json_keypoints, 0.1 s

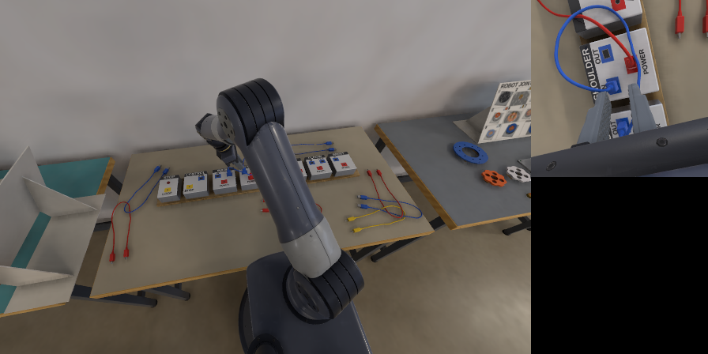R 548 153 140, 3 -35 -93, -100 -4 -1, 23. Base. Head -10 54. Camera 13 142 770, 58 -10 -81, -18 -98 0
{"arm": {"points": [544.4, 195.4, 251.9, 569.1, 153.9, 140.0, 526.3, 152.0, 139.4]}, "base": [0.0, 0.0, 0.000], "head": [-0.176, 0.943]}

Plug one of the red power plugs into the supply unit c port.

{"arm": {"points": [529.3, 153.4, 263.8, 551.8, 130.3, 146.3, 509.0, 129.7, 146.0]}, "base": [0.1, -0.2, 0.000], "head": [-0.174, 0.943]}
